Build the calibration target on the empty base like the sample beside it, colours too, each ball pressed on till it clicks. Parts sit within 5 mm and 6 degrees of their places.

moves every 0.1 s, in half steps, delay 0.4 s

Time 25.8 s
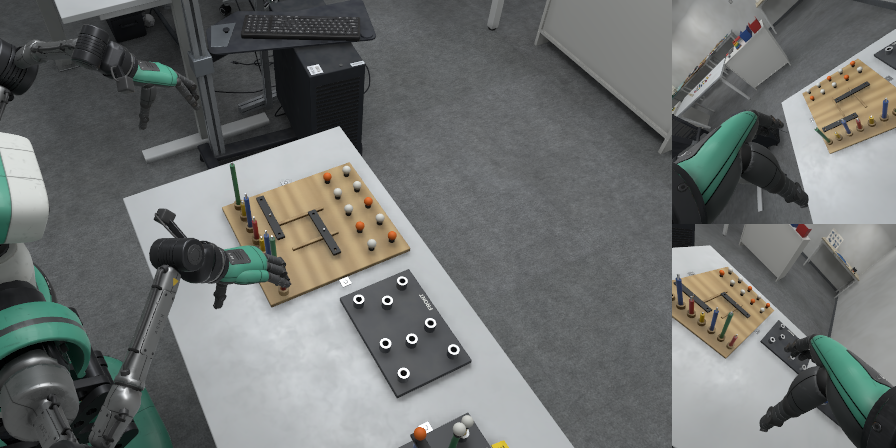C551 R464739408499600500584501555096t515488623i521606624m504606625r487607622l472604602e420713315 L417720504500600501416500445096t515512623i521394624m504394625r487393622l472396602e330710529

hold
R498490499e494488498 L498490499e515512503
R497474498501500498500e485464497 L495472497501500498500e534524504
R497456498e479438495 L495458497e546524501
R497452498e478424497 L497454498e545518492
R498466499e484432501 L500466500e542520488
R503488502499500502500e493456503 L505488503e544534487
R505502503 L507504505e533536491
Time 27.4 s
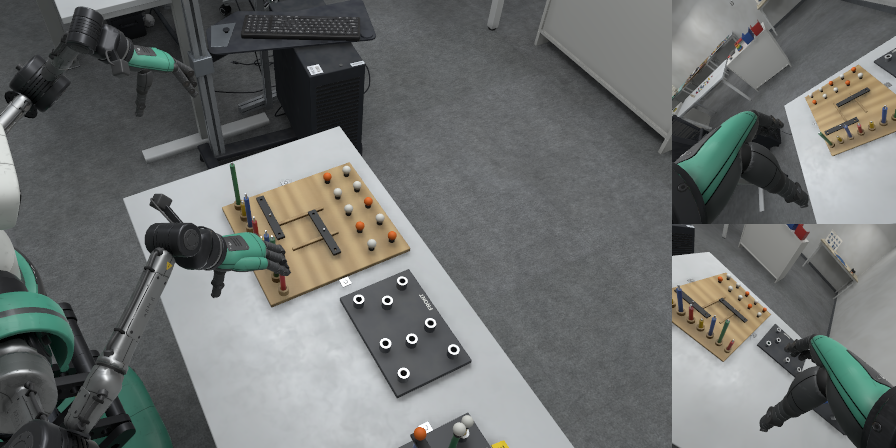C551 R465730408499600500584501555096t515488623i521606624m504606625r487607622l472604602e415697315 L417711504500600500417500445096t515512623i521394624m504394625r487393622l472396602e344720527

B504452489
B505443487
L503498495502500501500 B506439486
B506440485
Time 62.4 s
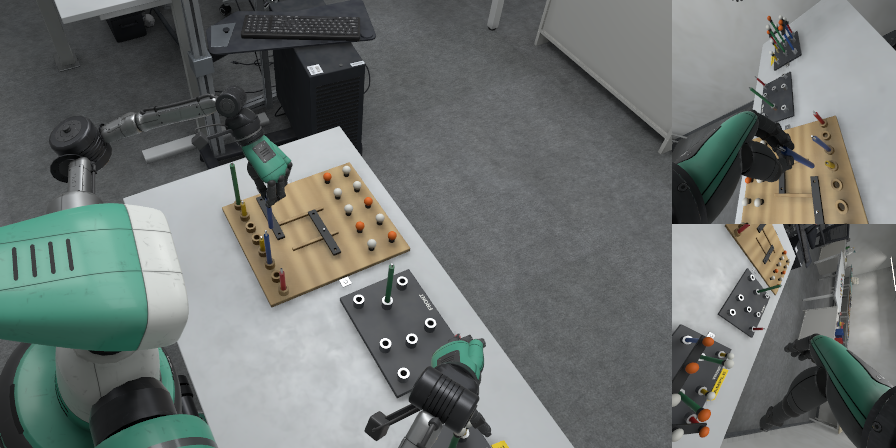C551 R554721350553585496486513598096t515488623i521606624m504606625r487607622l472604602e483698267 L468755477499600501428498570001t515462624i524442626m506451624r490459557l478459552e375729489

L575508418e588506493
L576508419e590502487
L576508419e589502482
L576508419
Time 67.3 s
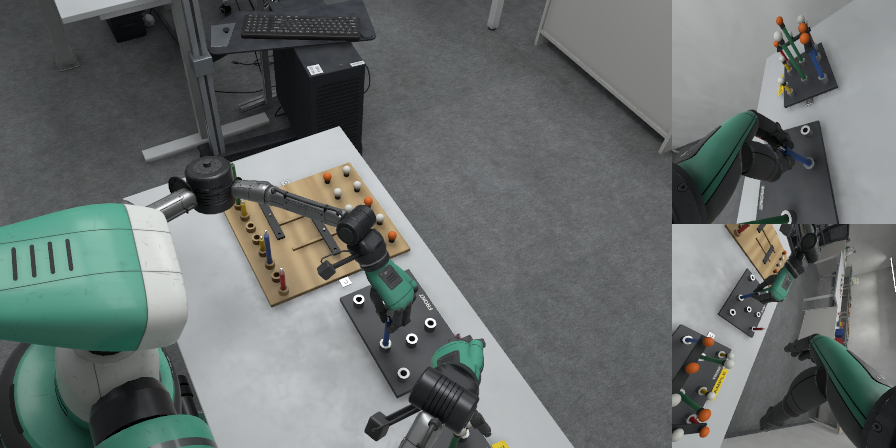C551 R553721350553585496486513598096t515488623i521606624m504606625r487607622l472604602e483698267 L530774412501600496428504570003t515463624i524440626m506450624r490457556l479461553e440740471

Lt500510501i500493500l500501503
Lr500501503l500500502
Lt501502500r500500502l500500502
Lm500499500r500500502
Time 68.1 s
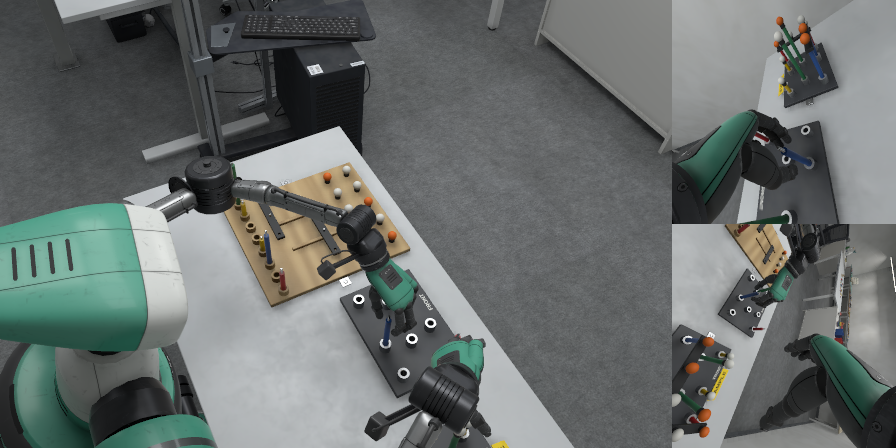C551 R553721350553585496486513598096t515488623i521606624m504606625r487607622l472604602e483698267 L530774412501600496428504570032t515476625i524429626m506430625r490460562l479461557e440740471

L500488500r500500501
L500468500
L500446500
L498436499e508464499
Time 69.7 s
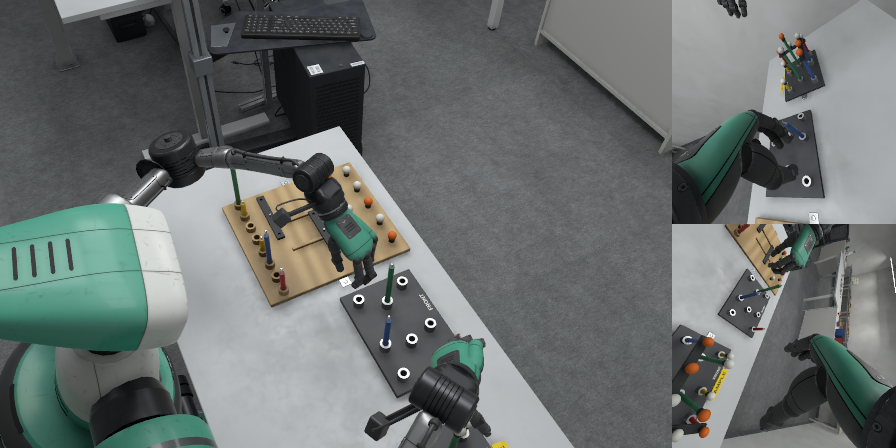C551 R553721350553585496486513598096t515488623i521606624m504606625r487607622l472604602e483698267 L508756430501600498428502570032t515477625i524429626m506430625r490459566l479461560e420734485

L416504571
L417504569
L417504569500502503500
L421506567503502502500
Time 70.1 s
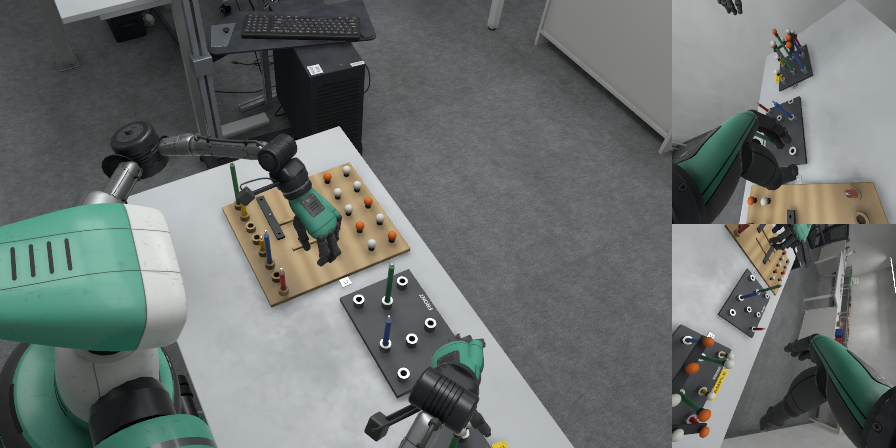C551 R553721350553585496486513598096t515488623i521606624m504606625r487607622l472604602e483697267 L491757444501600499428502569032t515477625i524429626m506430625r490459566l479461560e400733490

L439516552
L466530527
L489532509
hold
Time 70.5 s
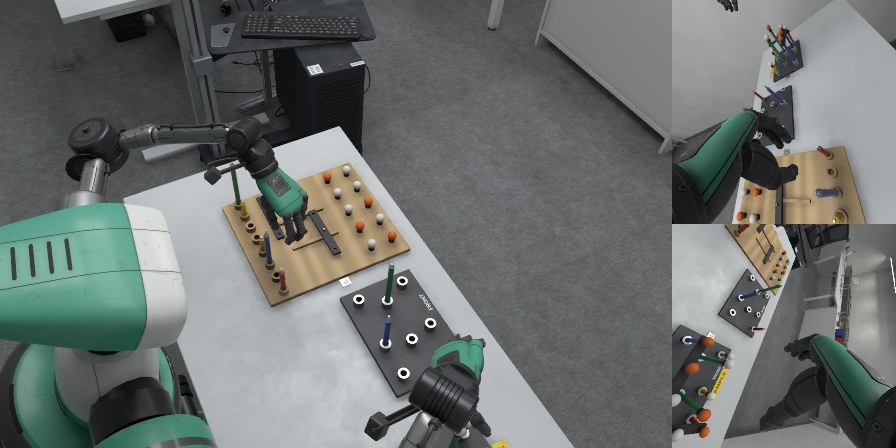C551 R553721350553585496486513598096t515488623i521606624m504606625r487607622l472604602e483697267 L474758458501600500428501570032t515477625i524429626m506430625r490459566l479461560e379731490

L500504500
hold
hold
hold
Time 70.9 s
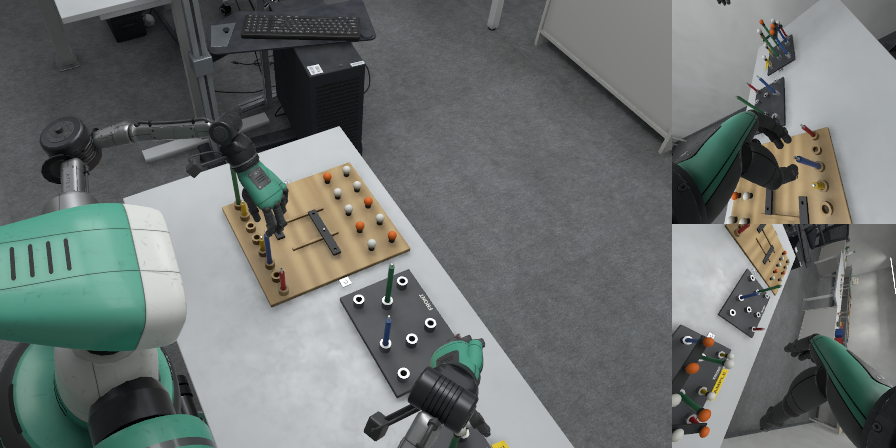C551 R553721350553585496486513598096t515488623i521606624m504606625r487607622l472604602e483697267 L466762465500600501429500570032t515477625i524429626m506430625r490459566l479461560e369728487

L500514500t500496500i500504500m500503500
L500528500t500494500i500506500m500505500
L499540502i500506500m500505500
L499540502t500495500i500506500m500505500
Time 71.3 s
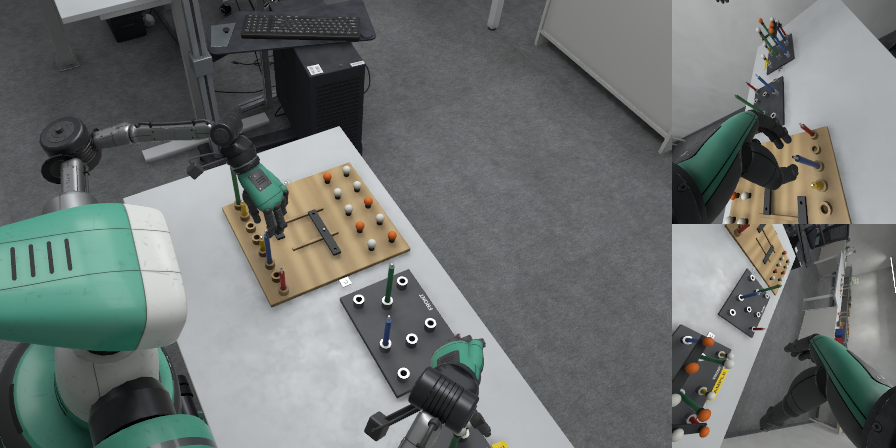C551 R553721350553585496486513598096t515488623i521606624m504606625r487607622l472604602e483697267 L466763465500600501429499570032t515477625i524429626m506430625r490459566l479461560e369728487

L499538502t500495500i500506500m500505500
L498532499t500495500i500506500m500505500
L500518500t500495500i499506500m500506500
Lt499495500i499506500m500506500
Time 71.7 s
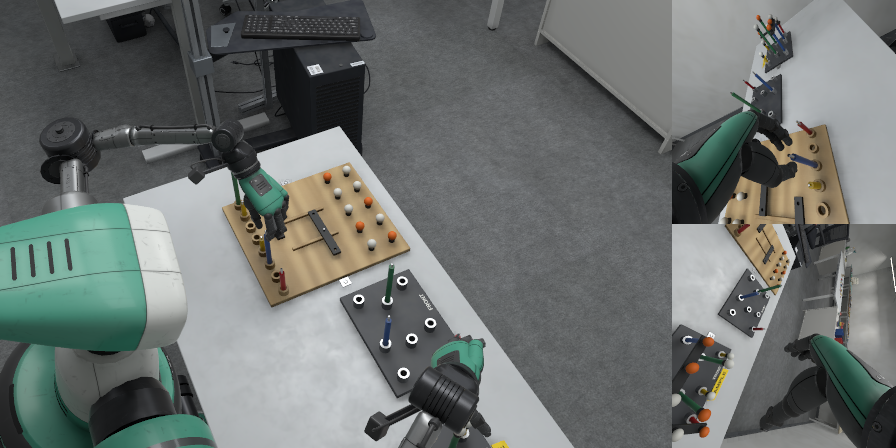C551 R553721350553585496486513598096t515488623i521606624m504606625r487607622l472604602e483697267 L466767465500600501429499570024t515473625i524434626m506433625r490459566l479461560e368729487

L500500500t499495500i500506500m500506500
Li500507500m500506500
Lt501495498i500502499m500502499
Lt501490496i499503498m500503497r500500498l500500498
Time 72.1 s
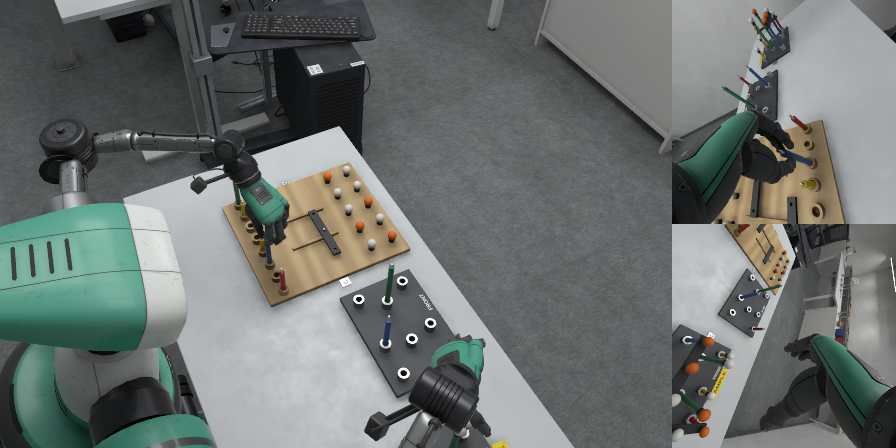C551 R553721350553585496486513598096t515488623i521606624m504606625r487607622l472604602e483697267 L466775465500600501429499570010t516466625i524442626m506440626r490459566l479461560e368729487

Lt502486494i498503497m499504496r500500497l500500497
Lt501488496i498505498m499505497
Lm499507498r500500497l501500497
Li499506498m500507498r499500497
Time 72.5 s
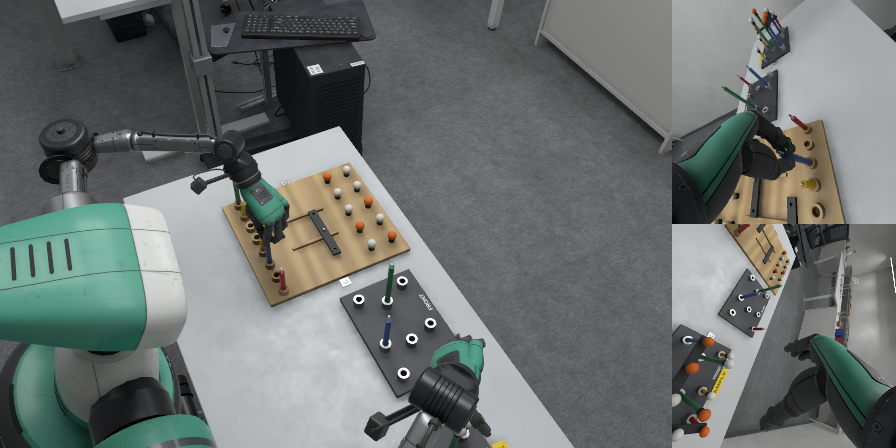C551 R553721350553585496486513598096t515488623i521606624m504606625r487607622l472604602e483697267 L466775465500600501429499570005t515465625i524447626m506444627r490459566l479461560e368729487

L500494500l501499498
L500486500m500505497r500500497l500500498
L500468500
L501450498r500499497l500500498
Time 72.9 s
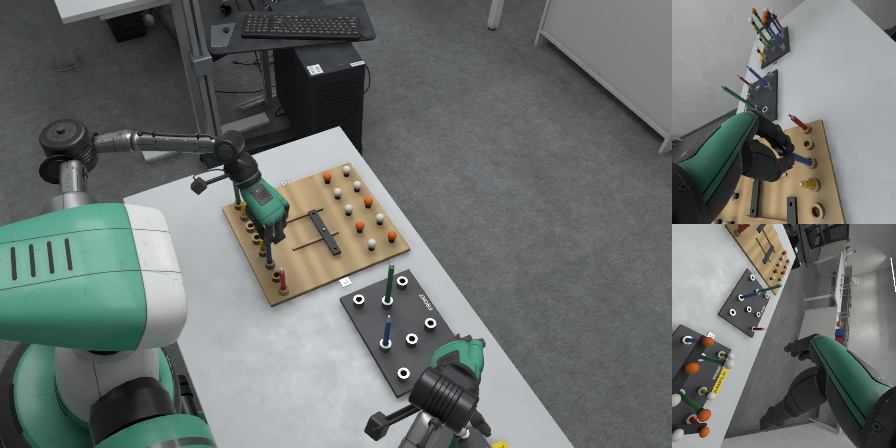C551 R553721350553585496486513598096t515488623i521606624m504606625r487607622l472604602e483697267 L466775465500600501429499570003t516462624i524445626m506443625r491460563l479461557e368729487

L504426498
L509414494
L538430480r500499499l500499499
L571462462499500502500e584512520
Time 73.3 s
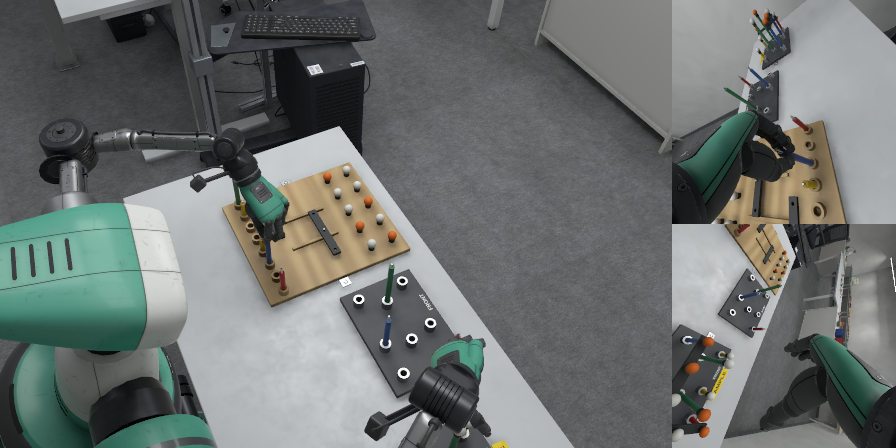C551 R553721350553585496486513598096t515488623i521606624m504606625r487607622l472604602e483697267 L466772465500600501429499570002t516462624i524446625m506444625r490460559l479461554e368729487

L593492451
L600508448t500489496r499499499l500499499
L600516445
L600518445
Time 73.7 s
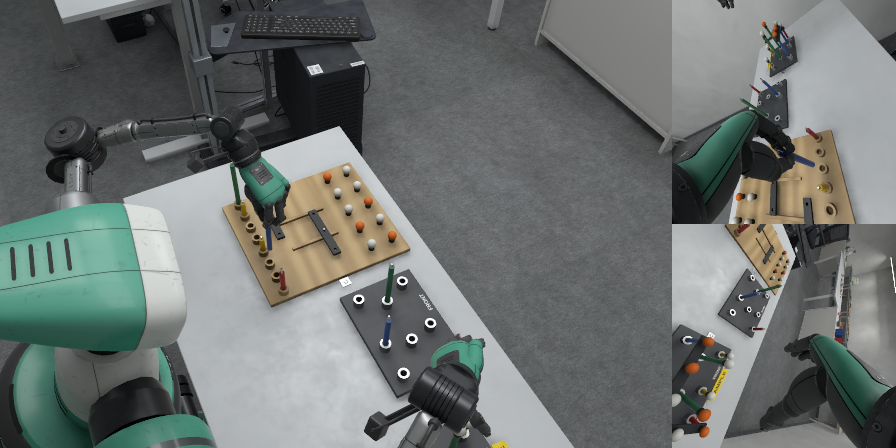C551 R553721350553585496486513598096t515488623i521606624m504606625r487607622l472604602e483697267 L469757464500600501429499570002t516462624i524446625m506444625r490459557l479460552e373729488

L600518445
L600518445
L598518447t499490497m500506497l500499500e596504472
L591522451e586502468
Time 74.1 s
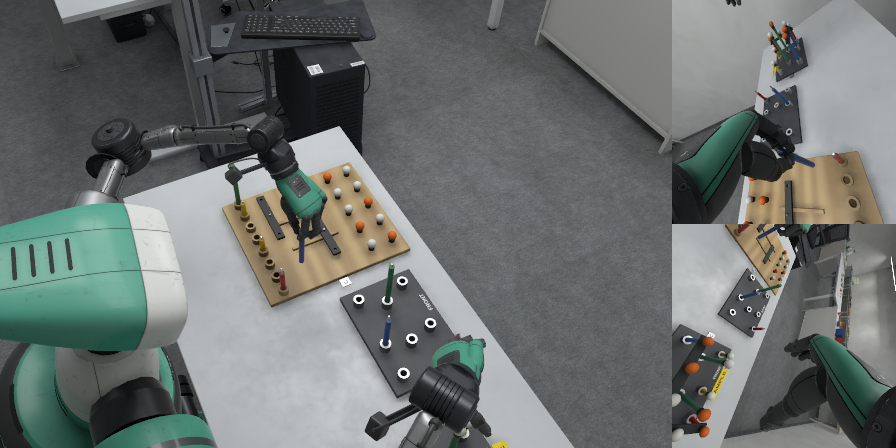C551 R554721350553585496486513598096t515488623i521606624m504606625r487607622l472604602e483697267 L486757455499600501429499570002t516462624i524446625m506444625r490458556l478459551e396733490

L561532469e553508476
L528538485
L506530499
L500512500
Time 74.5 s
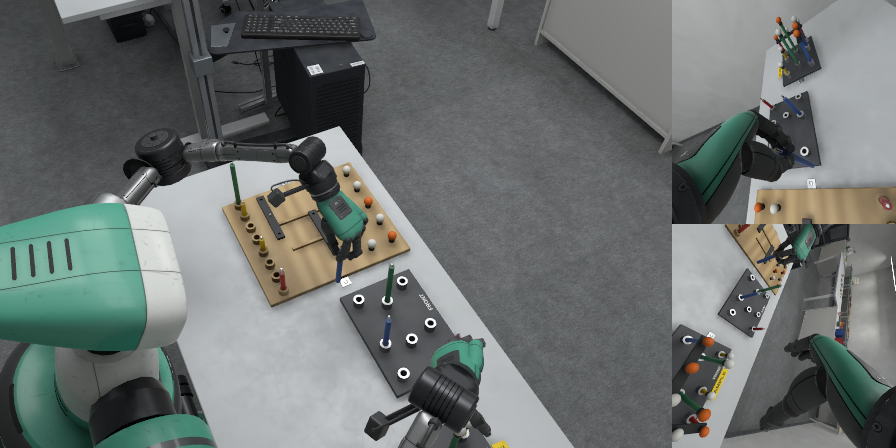C551 R553721350553585496486513598096t515488623i521606624m504606625r487607622l472604602e483697267 L508761443499600500429499570002t516462624i524446625m506444625r490458556l478459551e417735486

hold
L500500500501498498500
hold
hold
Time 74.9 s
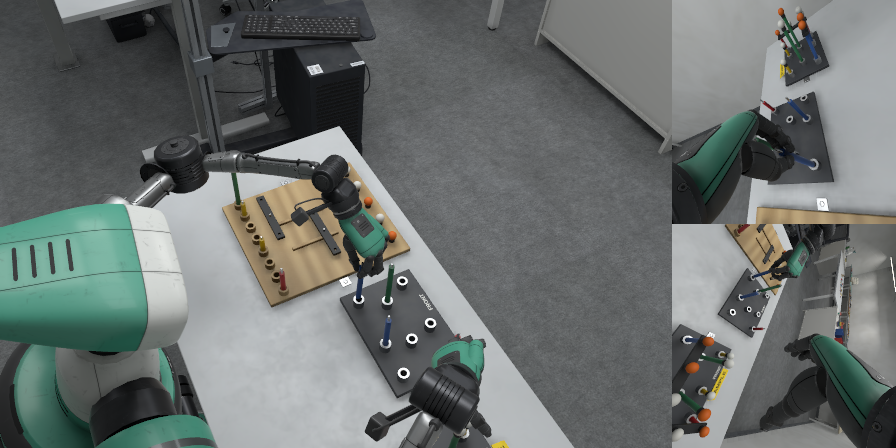C551 R553721350553585496486513598096t515488623i521606624m504606625r487607622l472604602e483698267 L517767438499600501429499570002t515462624i524446625m506444625r489457556l478458551e424737482

hold
Lm500504498l501501501
hold
hold
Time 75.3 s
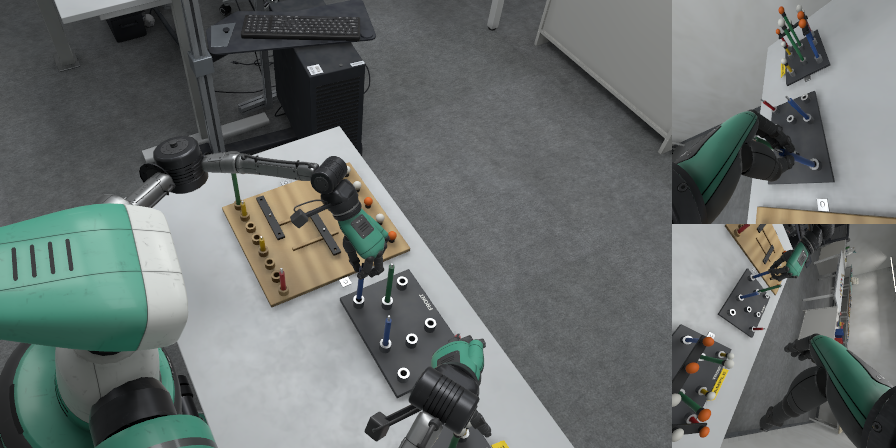C551 R554721350553585496486513598096t515488623i521606624m504606625r487607622l472604602e483698267 L517767438500600501428499569002t515462624i524446625m506444625r489457556l478458551e424737483

Lm500505498l501501501
Lm500506498
Lm500505498
hold
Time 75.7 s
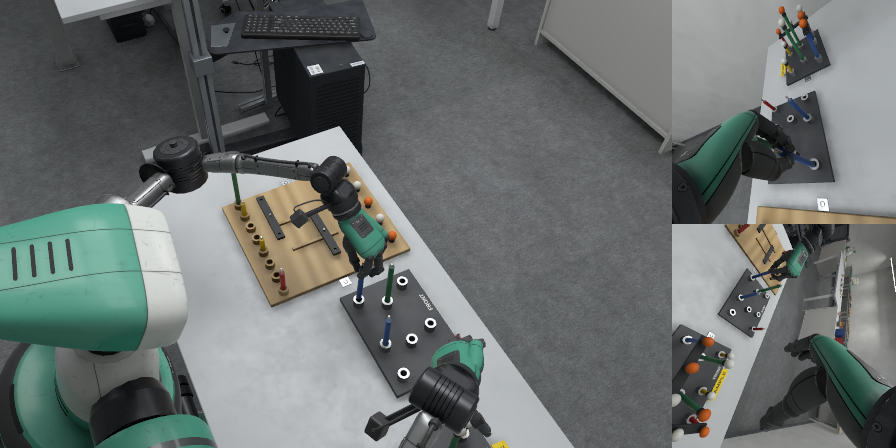C551 R553721350553585496486513598096t515488623i521606624m504606625r487607622l472604602e483698267 L517767438500600501428499569002t515462624i524446625m506443625r489457556l478459552e424737483

hold
hold
L494502501496502495500
L492504501495502489500
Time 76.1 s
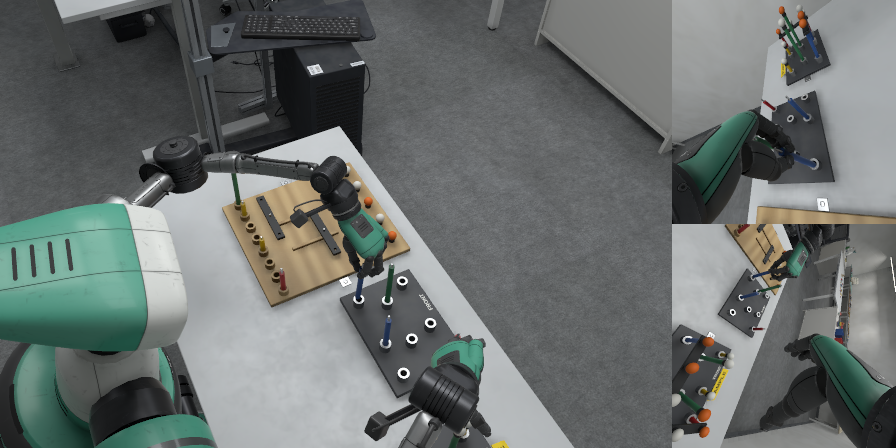C551 R553721350553585496486513598096t515488623i521606624m504606625r487607622l472604602e483698267 L517767438500600501428499569002t515462624i524446625m506443626r489457556l478460552e424737483

L493504503497500490500
L497502500
L500508497
L501512498
L500520500
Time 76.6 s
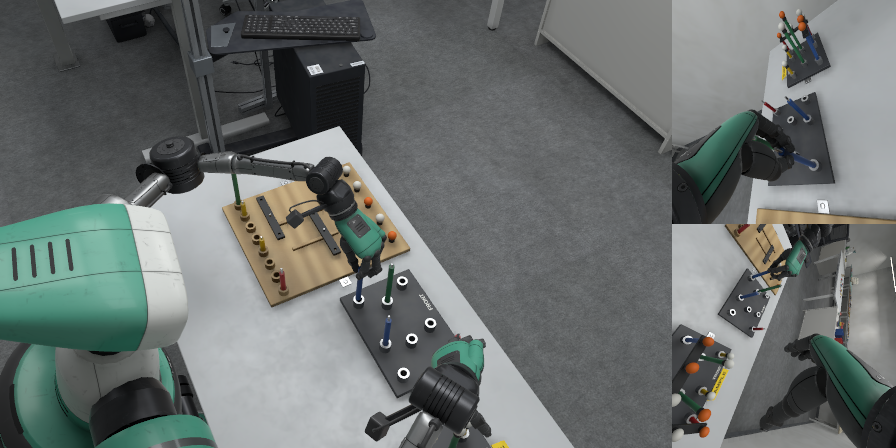C551 R553721350553585496486513598096t515488623i521606624m504606625r487607622l472604602e483698267 L516768439505600499429504570002t515462624i524446625m506443626r489457556l478460552e421738484

L499524502
L497524500
L498516499
hold
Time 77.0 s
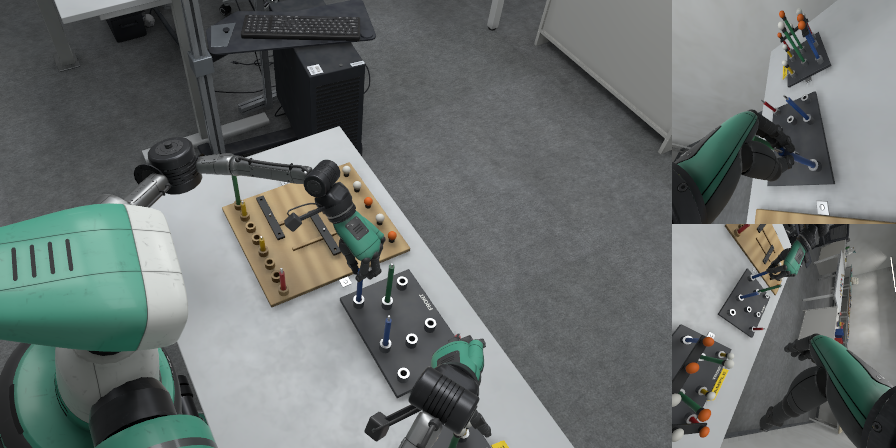C551 R554721350553585496486513598096t515488623i521606624m504606625r487607622l472604602e483698267 L516770438505600499428505570002t515462624i524446625m506443626r489457556l478460552e420739484

L500502500
hold
hold
hold
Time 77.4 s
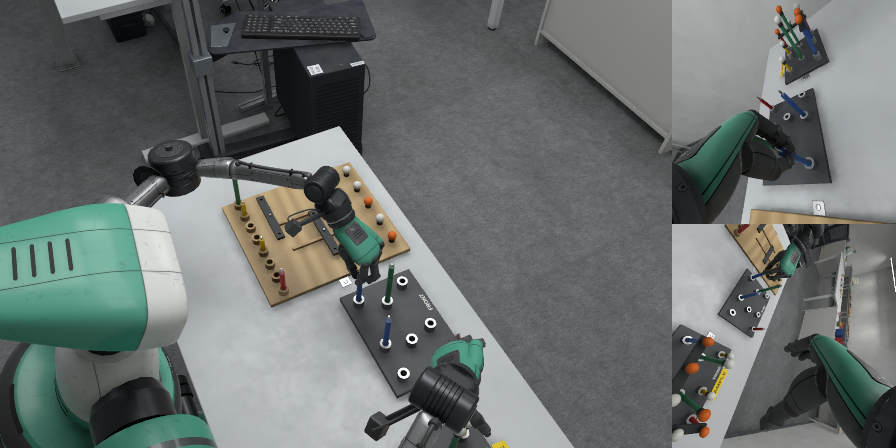C551 R553721350553585496486513598096t515488623i521606624m504606625r487607622l472604602e483698267 L516774439505600499428505570002t515462624i524446625m506443626r489457556l478460552e420741484

Lt500495499i499502499m500503499
Lt500499500i500501500m500501500
Lt500501500i500499500m500499500
Lt500501500i500498500m500498500
Lt500502500i500497500m500497500
Lt500503500i500497500m500497500
Lt500509500i500489500m500492500r500501502l500500502
Lt500512500i500487500m500489499r500502506l500501503
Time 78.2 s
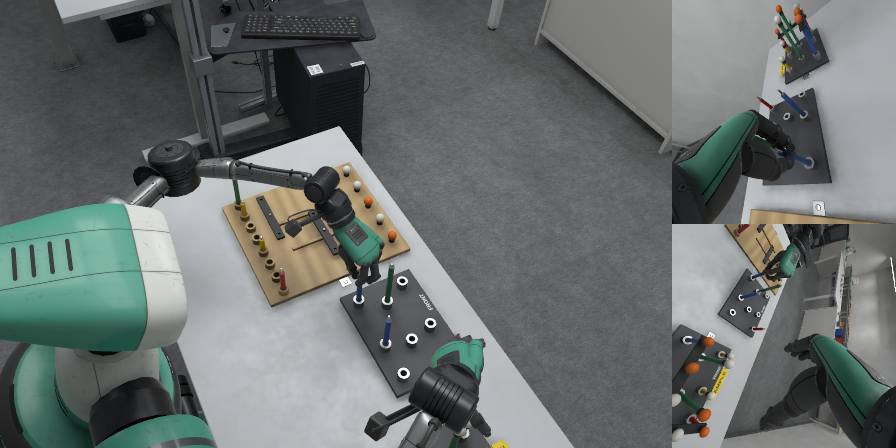C551 R553721350553585496486513598096t515488623i521606624m504606625r487607622l472604602e483698267 L516774439505600499428505570005t515463624i524445625m506442626r489457556l478460552e420741484

Lm500492499
Lr500501503l501502503
Lm501499500r500500502l501501503
Lr500500502
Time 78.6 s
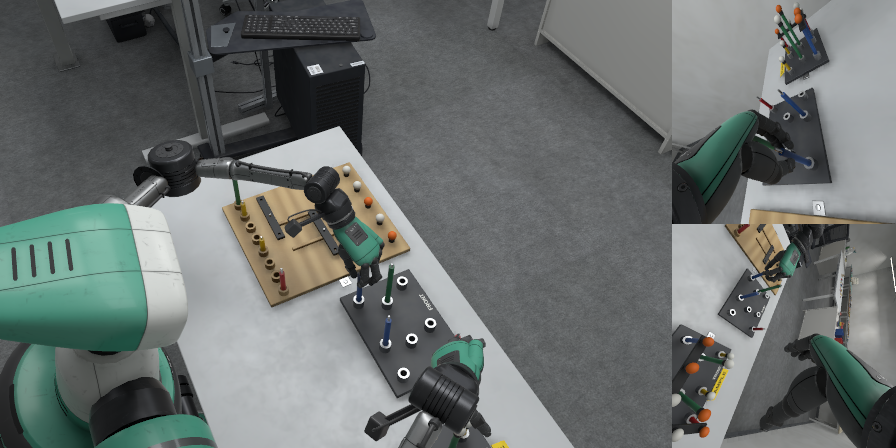C551 R553721350553585496486513598096t515488623i521606624m504606625r487607622l472604602e483698267 L516774439505600499428505570013t515467624i524441625m506438626r490458557l478460553e420741484

hold
Lr500500502l500500502
L500488500r500500502
L500466500
L500442500l501499501
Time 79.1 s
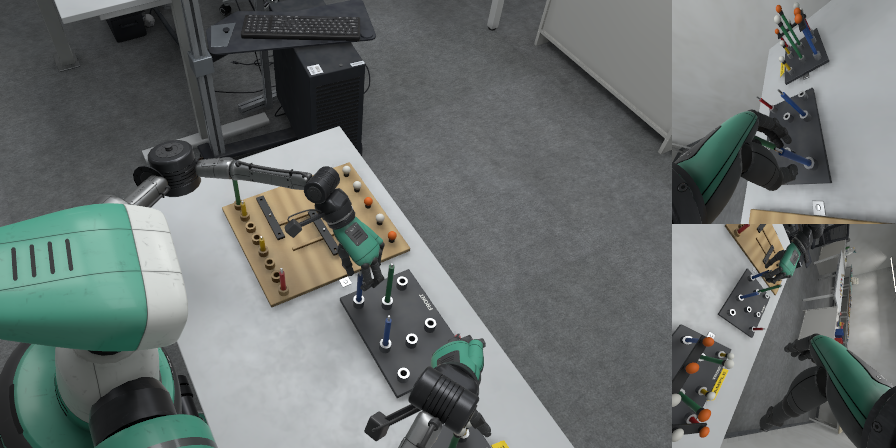C551 R553721350553585496486513598096t515488623i521606624m504606625r487607622l472604602e483698267 L516774439505600499428505570032t515476624i524430625m507429625r490460564l479462558e420741484

L500426500
L484434508e495470507
L459454527499500502500e466476517
L432484545500500503500
L417508556500500503500
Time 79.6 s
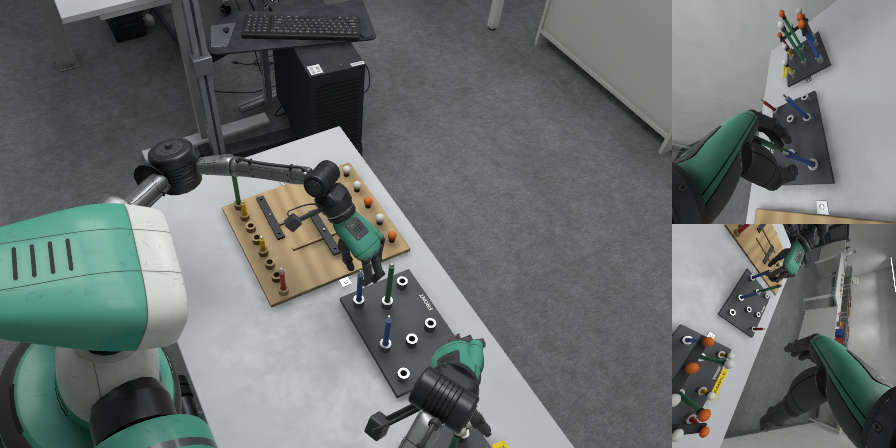C551 R553721350553585496486513598096t515488623i521606624m504606625r487607622l472604602e483698267 L516768439505600499428505570032t515477624i524430625m507429625r490460565l478461559e420739484

L409528561
L406534561500500503500
L407536559501500506500
L409534561
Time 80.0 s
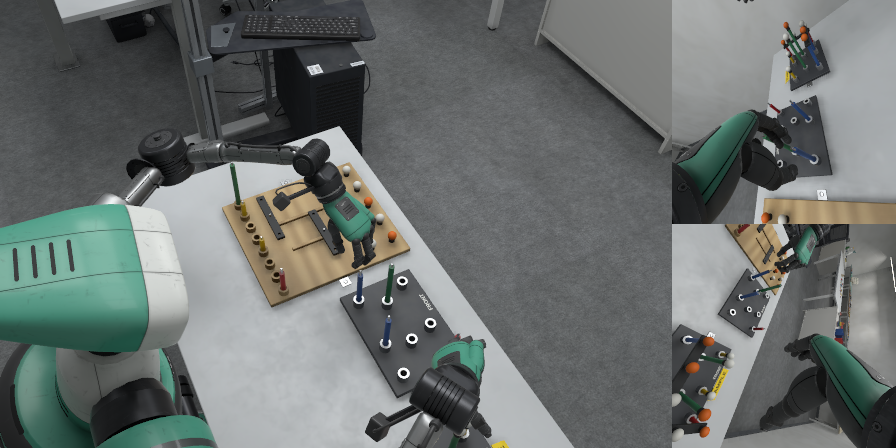C551 R554721350553585496486513598096t515488623i521606624m504606625r487607622l472604602e483698267 L509759443505600499428504570032t515477624i524430625m507429625r490459566l479461560e414735487

L408534562
L408534562500502503500
L409534561502502504500
L410534559
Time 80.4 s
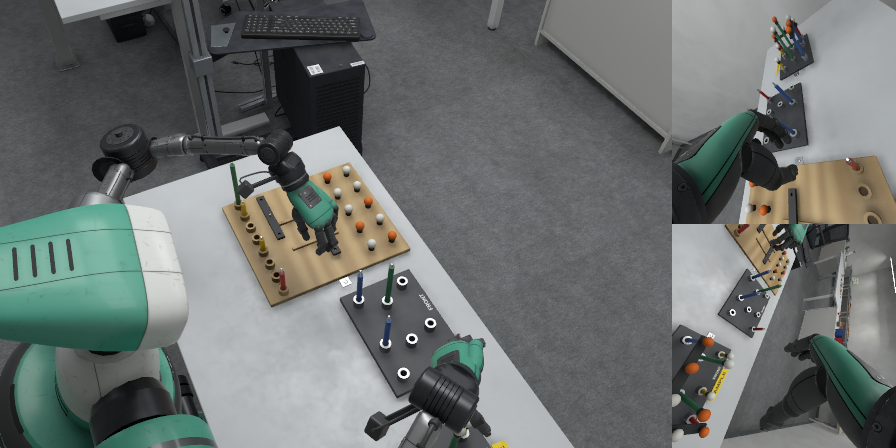C551 R553721350553585496486513598096t515488623i521606624m504606625r487607622l472604602e483698267 L490765455503600500428503569032t515477624i524430625m507429625r490459566l479461560e393736490

L428536547500500503500
L459542527
L487538508500500503500
L499522502
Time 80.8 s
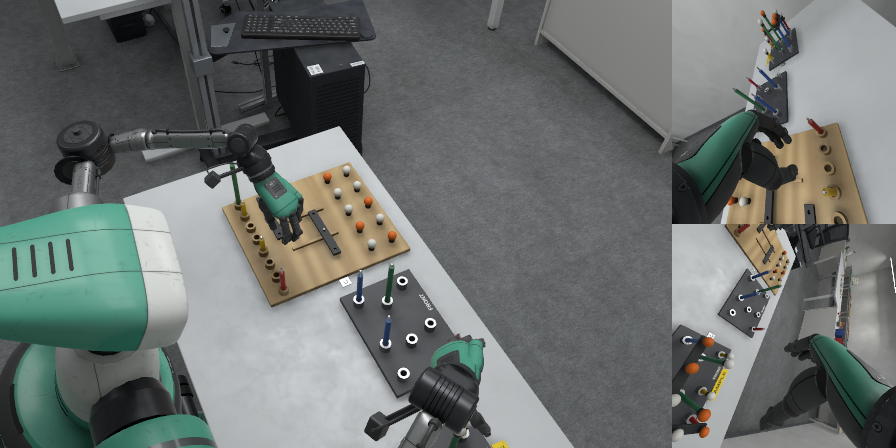C551 R553721350553585496486513598096t515488623i521606624m504606625r487607622l472604602e483698267 L471772468502600500429501570032t515477624i524430625m507429625r490459566l479461560e373731488

hold
hold
hold
L500516500t500495500i500505500m500505500
